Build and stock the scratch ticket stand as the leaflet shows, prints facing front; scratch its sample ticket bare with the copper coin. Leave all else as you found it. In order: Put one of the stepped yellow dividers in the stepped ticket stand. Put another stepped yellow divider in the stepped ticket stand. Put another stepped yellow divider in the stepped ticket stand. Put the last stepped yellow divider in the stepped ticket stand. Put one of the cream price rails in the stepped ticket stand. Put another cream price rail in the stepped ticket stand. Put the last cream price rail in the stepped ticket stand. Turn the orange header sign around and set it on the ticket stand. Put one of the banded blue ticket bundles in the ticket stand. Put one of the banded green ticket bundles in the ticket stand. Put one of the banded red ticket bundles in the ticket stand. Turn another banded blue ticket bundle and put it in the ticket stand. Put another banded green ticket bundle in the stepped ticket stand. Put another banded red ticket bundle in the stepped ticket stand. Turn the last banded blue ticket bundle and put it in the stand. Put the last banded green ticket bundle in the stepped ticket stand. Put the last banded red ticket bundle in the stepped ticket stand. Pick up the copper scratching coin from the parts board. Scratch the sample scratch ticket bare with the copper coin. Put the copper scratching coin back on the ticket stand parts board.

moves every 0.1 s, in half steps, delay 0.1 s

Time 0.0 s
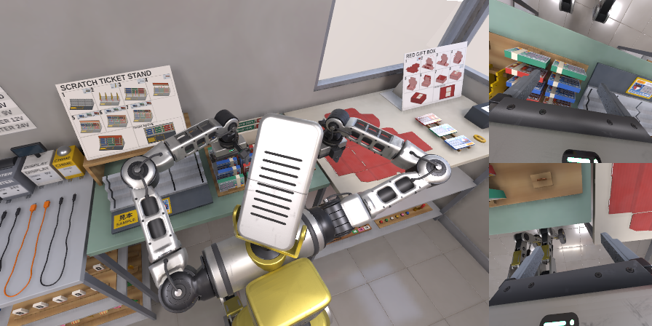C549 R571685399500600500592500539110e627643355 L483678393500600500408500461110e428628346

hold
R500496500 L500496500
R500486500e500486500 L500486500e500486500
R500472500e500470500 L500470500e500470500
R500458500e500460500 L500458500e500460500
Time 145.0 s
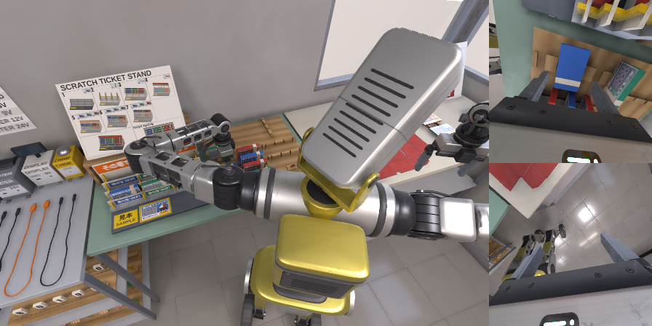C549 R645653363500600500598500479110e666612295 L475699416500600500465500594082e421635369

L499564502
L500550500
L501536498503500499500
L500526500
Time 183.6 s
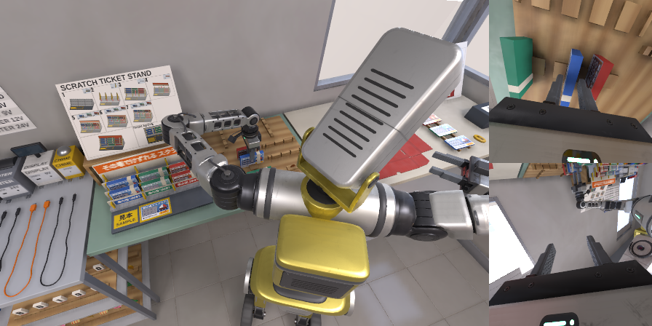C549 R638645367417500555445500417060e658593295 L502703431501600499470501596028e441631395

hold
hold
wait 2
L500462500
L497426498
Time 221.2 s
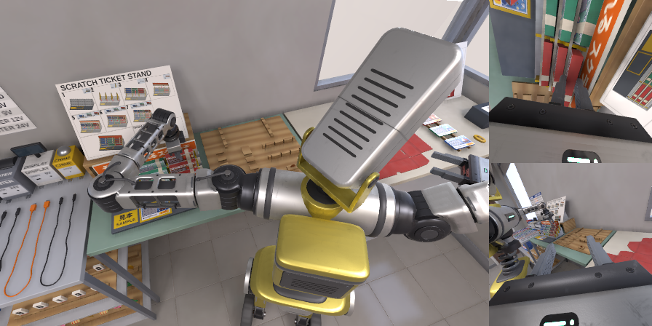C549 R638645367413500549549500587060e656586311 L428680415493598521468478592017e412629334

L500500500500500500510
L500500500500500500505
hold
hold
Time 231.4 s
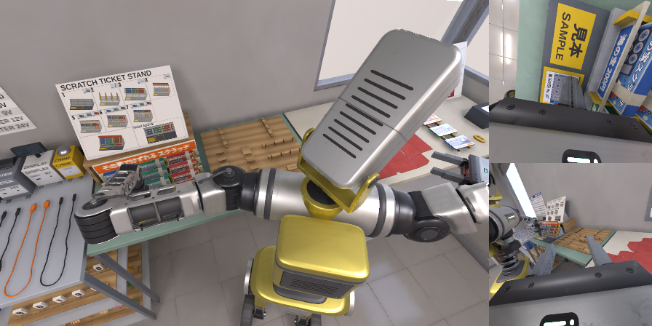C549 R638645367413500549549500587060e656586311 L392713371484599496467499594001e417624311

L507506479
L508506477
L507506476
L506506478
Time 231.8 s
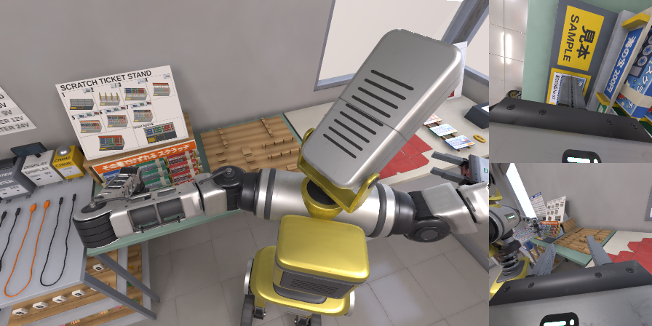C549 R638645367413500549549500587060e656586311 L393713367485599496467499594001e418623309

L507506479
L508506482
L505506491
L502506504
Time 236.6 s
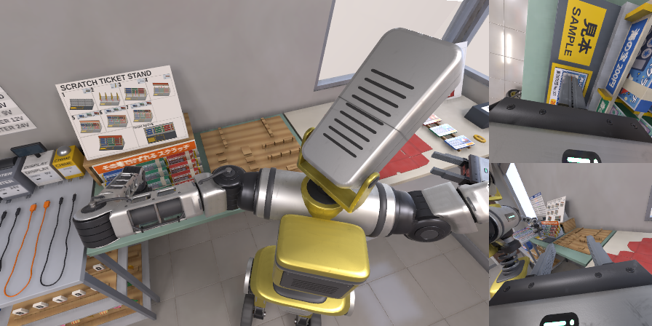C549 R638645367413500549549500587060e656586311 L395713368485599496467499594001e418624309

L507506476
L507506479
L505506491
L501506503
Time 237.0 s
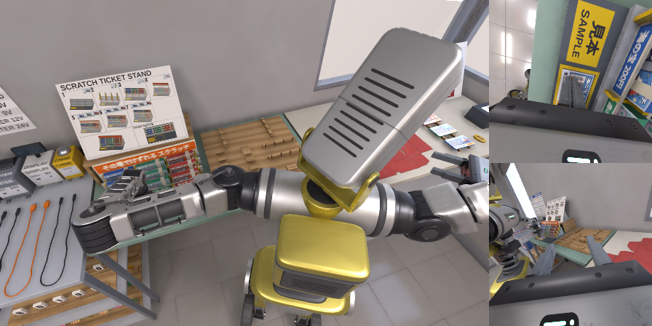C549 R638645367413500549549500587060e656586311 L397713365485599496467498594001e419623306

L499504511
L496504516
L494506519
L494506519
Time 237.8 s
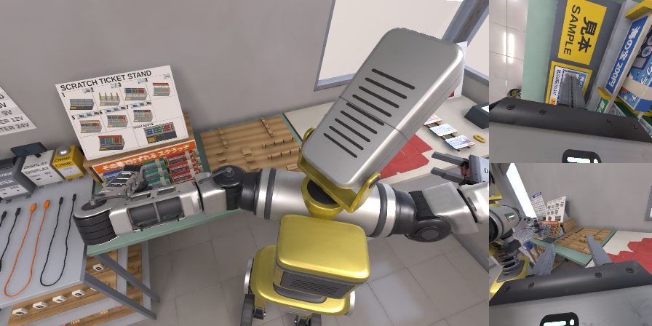C549 R638645366413500549549500587060e656586311 L395713370485599494466501594001e417624311

L494506519
L495506518
L496506511
hold
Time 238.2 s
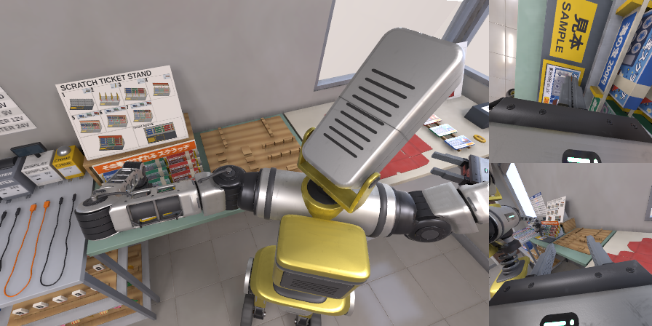C549 R638645366413500549549500587060e656586311 L394713373485599494466501594001e416624314

L498504503
hold
L499506502
L503506495
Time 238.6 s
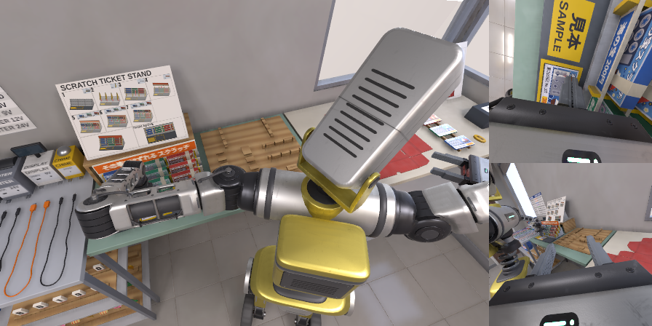C549 R638645366413500549549500587060e656586311 L394713374485599494466500594001e416625315

L506506490
L507506483e505502482
L508506477
L509506475
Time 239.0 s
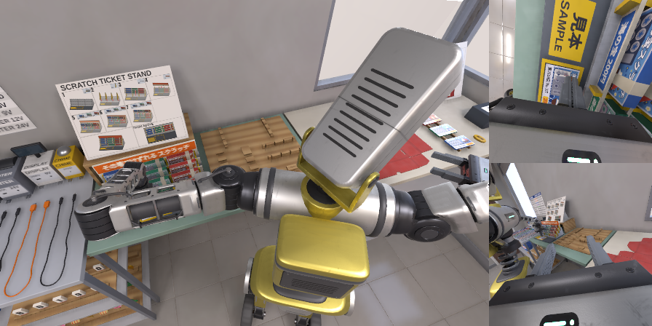C549 R638645367413500549549500587060e656586311 L395713373485599496467499594001e416625313

L507506476
L507506476
L507506476
L507506476
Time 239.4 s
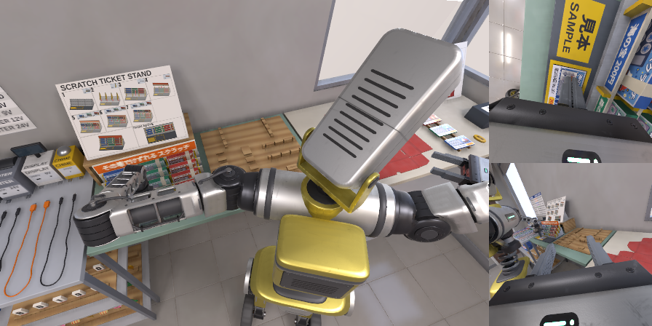C549 R638645367413500549549500587060e656586311 L396713369485599496467499594001e417624310

L506506478
L507506476
L507506479
L504506489
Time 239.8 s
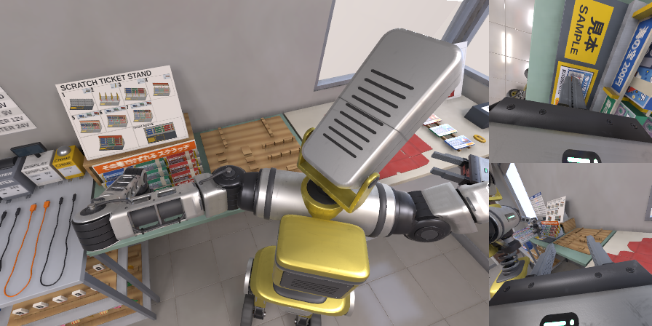C549 R638645367413500549549500587060e656586311 L397713366485599496467498594001e419623307

L501506503
L497506510
L496506516
L495506518
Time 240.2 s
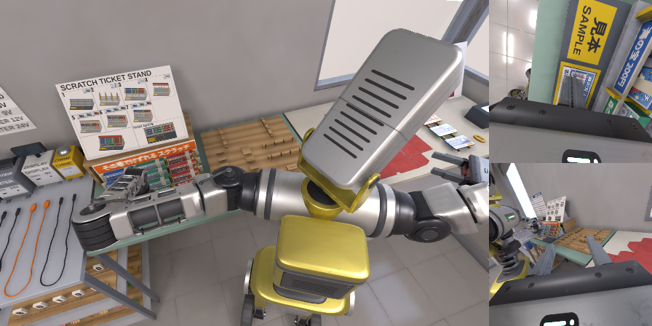C549 R638645366413500549549500587060e656586311 L398713366485599495466500594001e418623307

L494506519
L492506518
L492506518e494512515
L492506518e495510513
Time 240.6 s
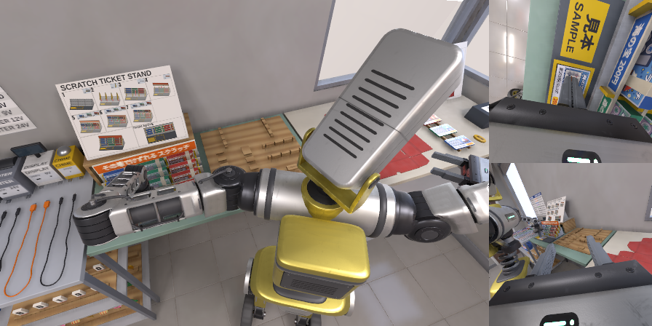C549 R638645366413500549549500587060e656586311 L397713369485599494466500594001e417623311

L492506518e495510513
L494506519500500500500
L495506518
L500506504
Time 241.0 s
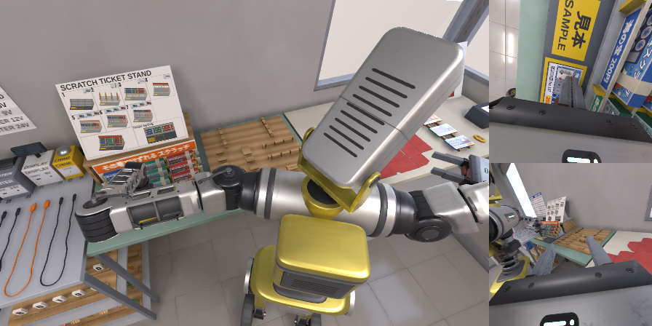C549 R638645366413500549549500587060e656586311 L395713373485599494466501594001e416625313

L503506495
L508506486
L509504480
L508506477
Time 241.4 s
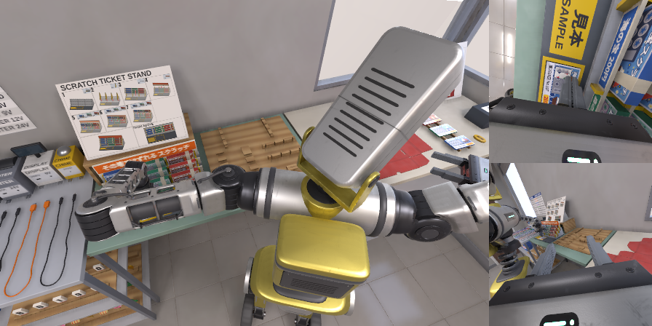C549 R638645367413500549549500587060e656586311 L396713373485599495467500594001e416625313

L506506478
L506506478
L507506476
L507506476
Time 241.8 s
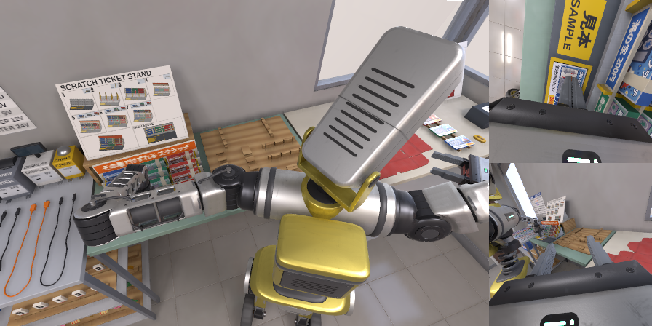C549 R638645367413500549549500587060e656586311 L397713369485599496467499594001e418624309

L507506476
L507506476
L506506481
L505506491
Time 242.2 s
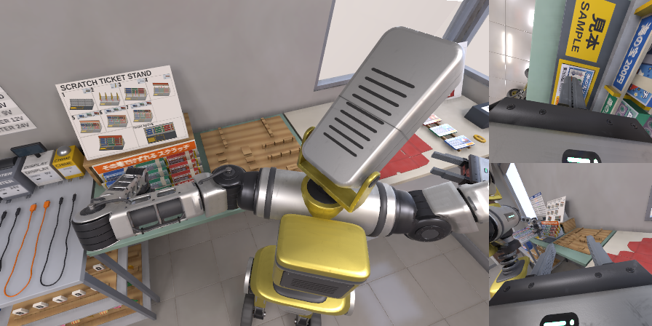C549 R638645367413500549549500587060e656586311 L399713366485599496467499594001e419623307

L501506503
L497504510
L496504516
L494506519
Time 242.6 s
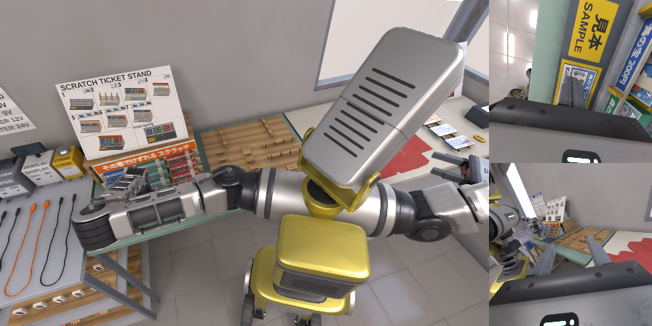C549 R638645366413500549549500587060e656586311 L399713366485599494466500594001e418623308

L494506519
L493506521
L494506519
L492506518e496510511
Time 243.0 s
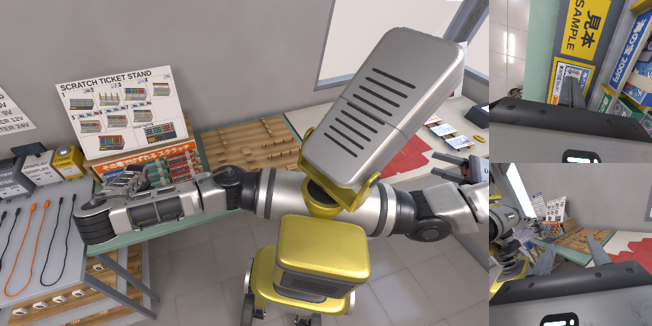C549 R638645366413500549549500587060e656586311 L398713370485599494466501594001e417623311

L492506518e496512511
L493506521
L494506519
L499506506
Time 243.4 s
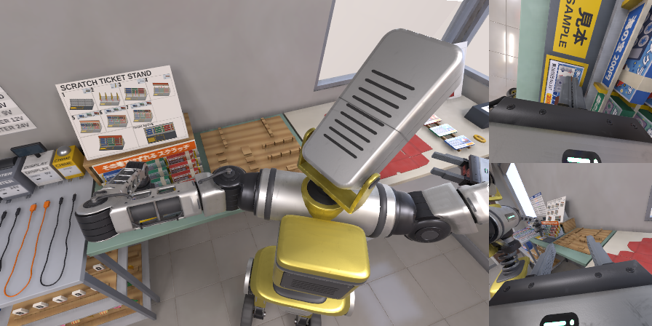C549 R638645366413500549549500587060e656586311 L397713373486599494466501594001e416625314

L503506495
L508504486
L509504480
L507506479
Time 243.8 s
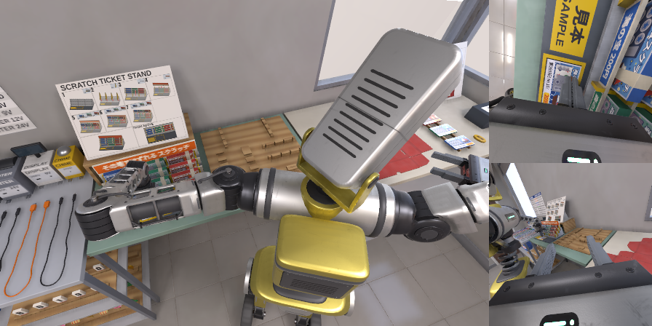C549 R638645367413500549549500587060e656586311 L397713373485599495467500594001e416625313

L506506478
L506506478
L506506478
L506506478
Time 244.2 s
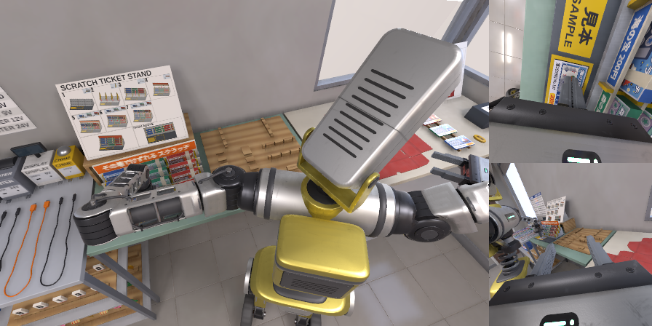C549 R638645367413500549549500587060e656586311 L398713370485599495467499594001e417624310

L505506480
L506506478
L507506479
L505506491
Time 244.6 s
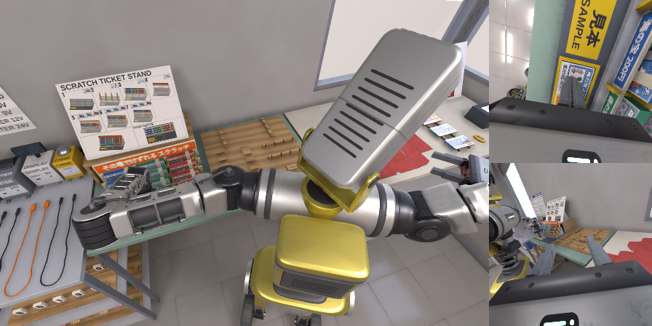C549 R638645367413500549549500587060e656586311 L400713367485599496467499594001e418623307

L501506503
L498504512
L495504518e494512510
L493506521
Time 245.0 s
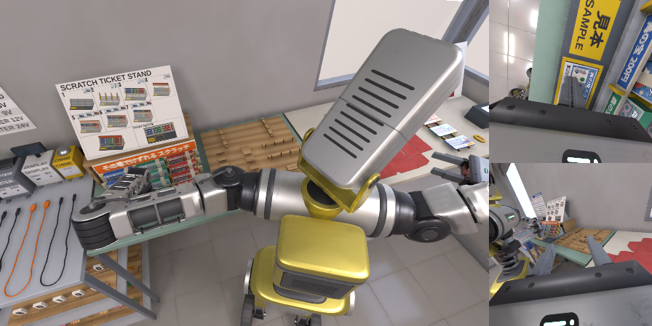C549 R638645366413500549549500587060e656586311 L400713366485599494466501594001e418622308

L492506518
L494506519
L493506521
L491506520
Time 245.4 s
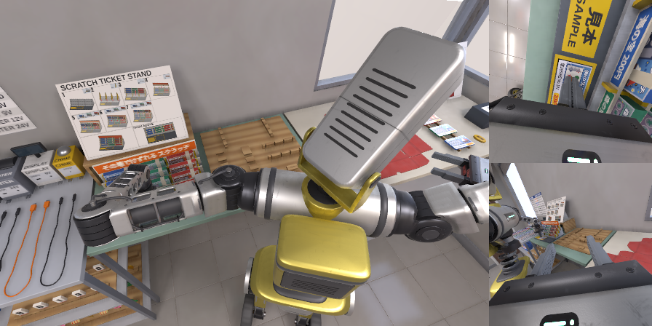C549 R638646366413500549549500587060e656586311 L399713370485599494466501594001e417624311

L491506520
L494506519
L494506519
L496506516
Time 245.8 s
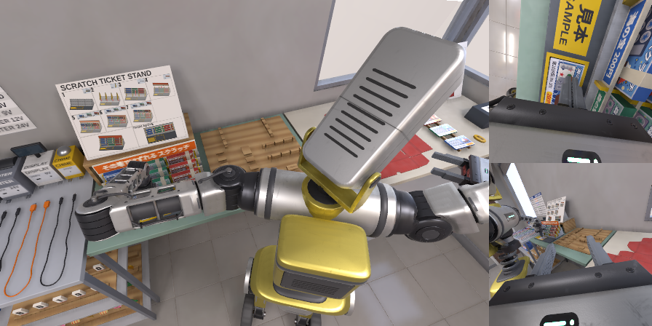C549 R638645366413500549549500587060e656586311 L398713373485599494466501594001e416625314

hold
hold
hold
L502504497
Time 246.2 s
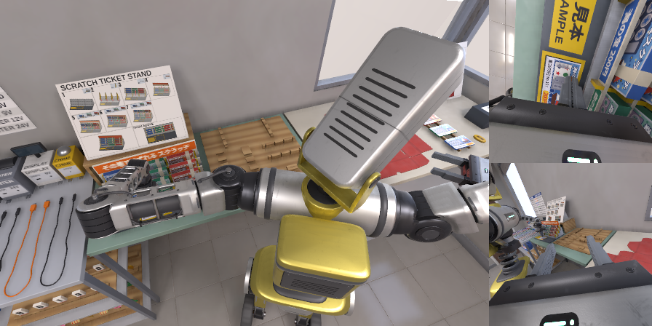C549 R638645366413500549549500587060e656586311 L397713375485599494466501594001e415625315

L505506491
L509506484
L510506478
L508506477
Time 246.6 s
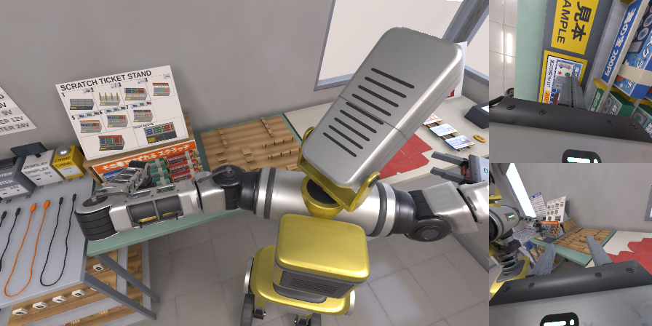C549 R638645367413500549549500587060e656586311 L398713373485599495467499594001e416625314

L507506476
L506506478
L506506478
L507506476
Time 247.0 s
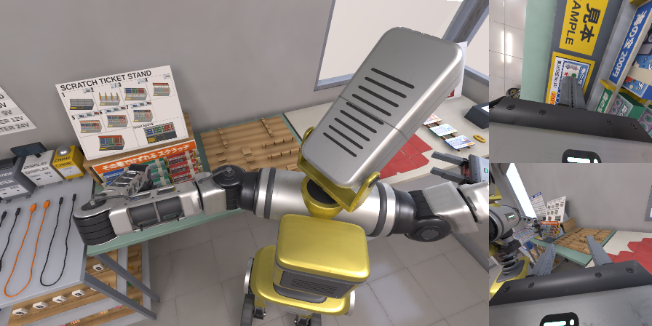C549 R638645367413500549549500587060e656586311 L400713370485599496467499594001e417623310

L507506476
L507506476e506500485
L506506481e505502487
L505506491
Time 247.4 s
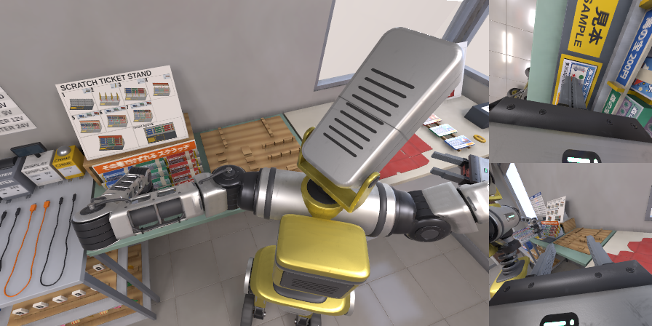C549 R638646367413500549549500587060e656586311 L401713367485599496467499594001e418623307

L500506504
L498506512
L495506518
L494506519
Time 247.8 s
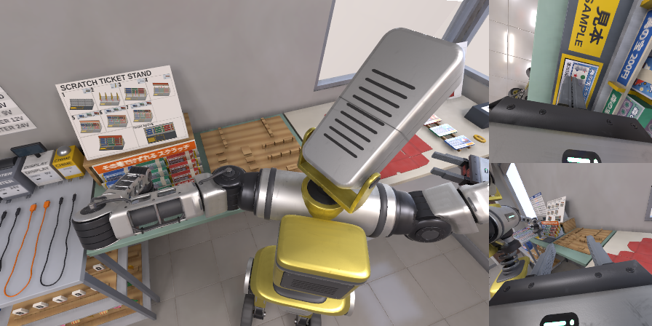C549 R638645366413500549549500587060e656586311 L401713368485599494466501594001e418623309

L493506521
L493506521
L493506521
L491506520
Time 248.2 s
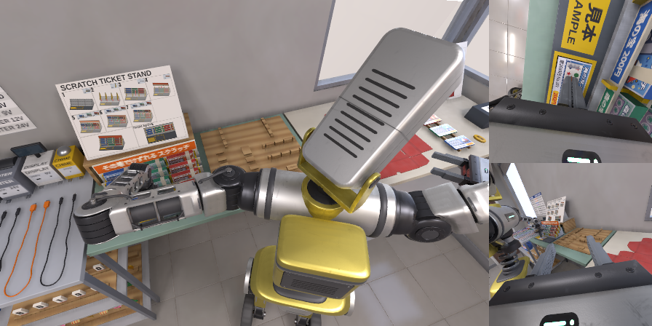C549 R638645366413500549549500587060e656586311 L400713371486599494466501594001e417624311

L491506520
L493506521
L495506518
L500506509
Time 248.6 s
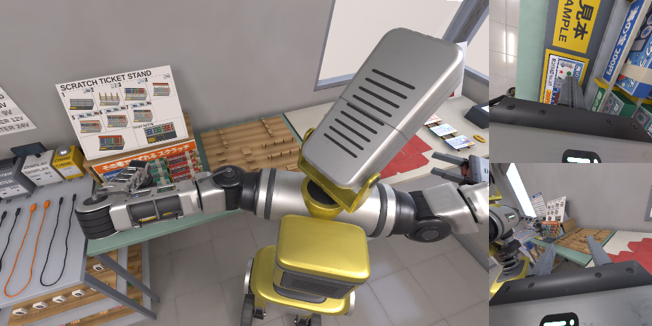C549 R638645366413500549549500587060e656586311 L399713374485599494466501594001e416624314

L505506496
L507506488
L508506482
L507506479e505502482
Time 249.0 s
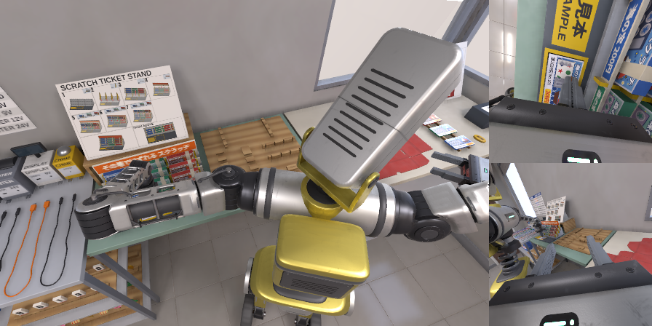C549 R638645367413500549549500587060e656586311 L399713374485599495467500594001e416624314

L508506477
L507506476
L507506476
L507506476
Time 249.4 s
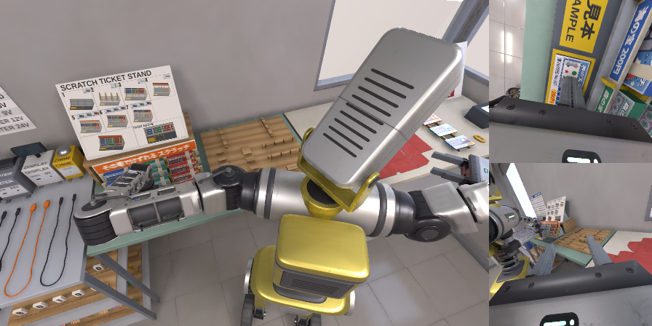C549 R638645367413500549549500587060e656586311 L401713370485599496467499594001e417624310

L507506476
L507506476
L507506479
L505506491
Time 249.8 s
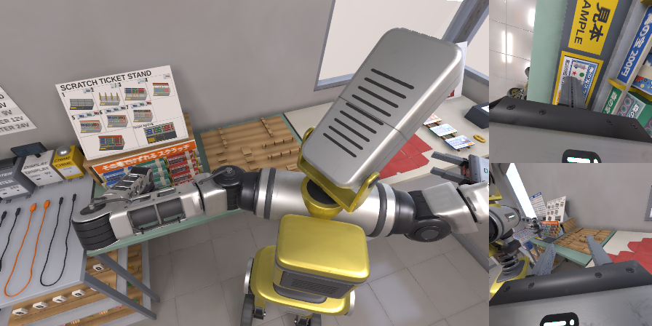C549 R638645367413500549549500587060e656586311 L402713367485599496467499594001e418623307

L500506504
L498504512
L495506518
L494506519
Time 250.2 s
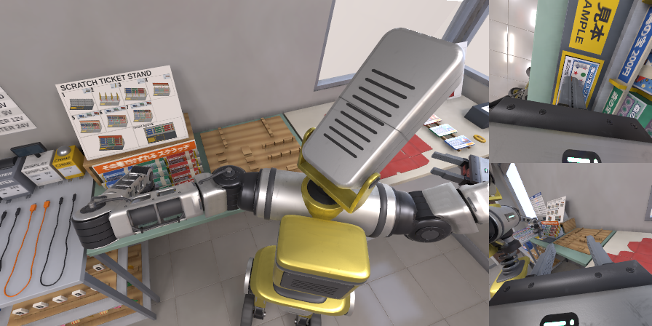C549 R638645366413500549549500587060e656586311 L402713368485599494466501594001e418623308

L494506519
L491506520
L491506520
L491506520
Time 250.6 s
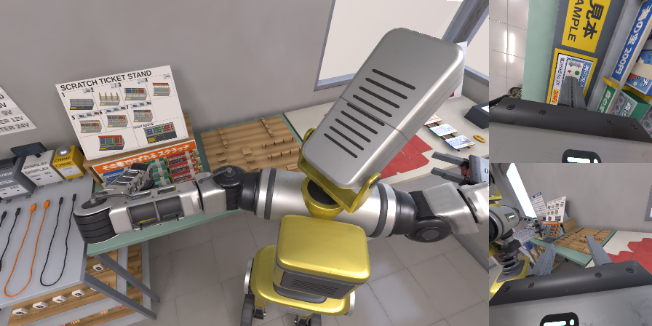C549 R638645366413500549549500587060e656586311 L401713371486599494466501594001e417623312

L493506521
L494506519e496512511
L495506518
L499506506
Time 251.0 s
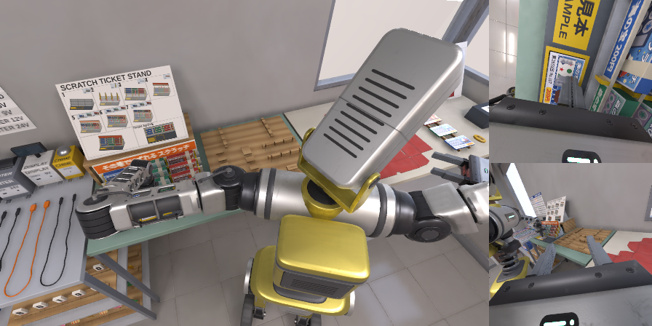C549 R638646366413500549549500587060e656586311 L400713375486599494466501594001e416625315

L503506495
L506504485
L509504480
L507506479
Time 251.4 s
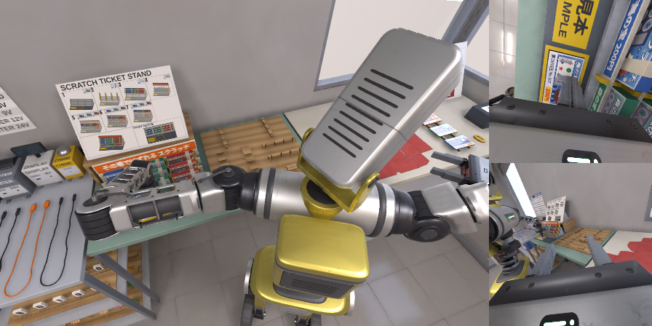C549 R638645367413500549549500587060e656586311 L400713374485599495467500594001e416625314

L505506480
L506506478
L506506478
L506506478
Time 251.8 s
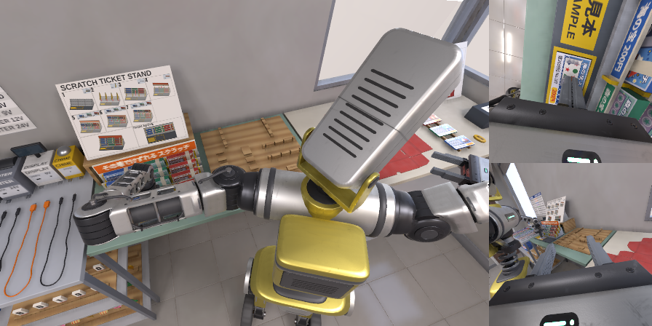C549 R638645367413500549549500587060e656586311 L402713371485599496467499594001e417624311

L506506478
L508506477
L506506481
L504506493
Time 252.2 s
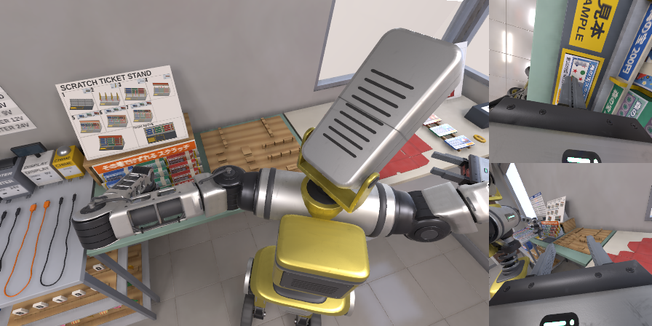C549 R638645367413500549549500587060e656586311 L403713367485599496467499594001e418623308

L501506503
L499504511
L495504518
L494506519
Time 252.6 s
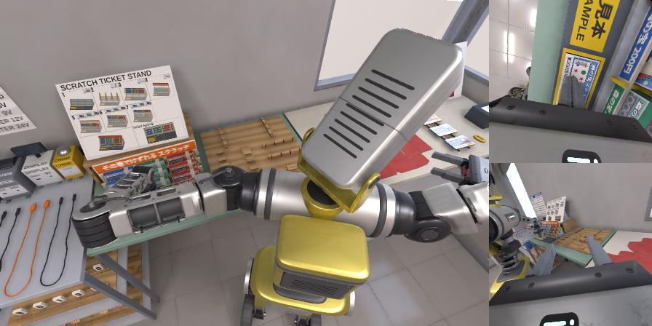C549 R638645366413500549549500587060e656586311 L403713368485599494466500594001e418623309

L494506519e495512509
L494506519
L491506520
L491506520
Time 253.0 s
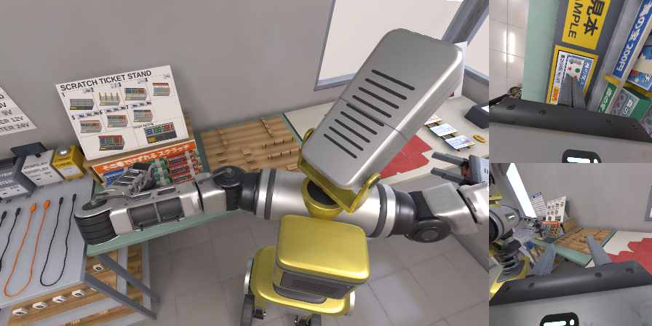C549 R638645366413500549549500587060e656586311 L402713371486599494466501594001e417624311

L492506518
L494506519
L494506519
hold
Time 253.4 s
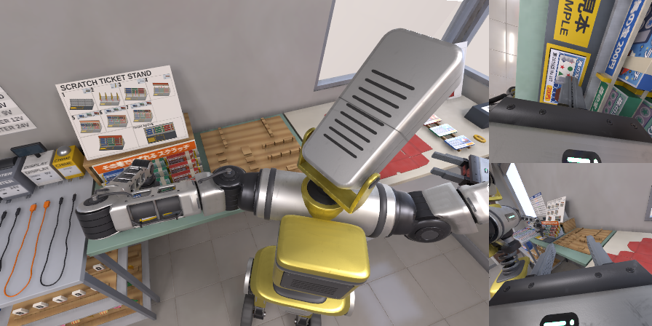C549 R638645366413500549549500587060e656586311 L401713375485599494466501594001e416625315

hold
L498504503
hold
hold
L502504497
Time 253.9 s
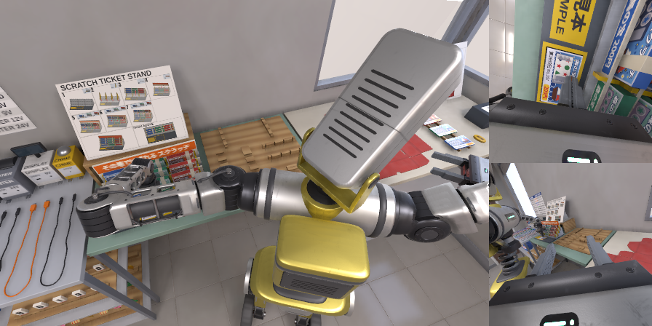C549 R638645366413500549549500587060e656586311 L401713376485599494466501594001e415625316

L506506490
L507506483
L508506477
L507506476
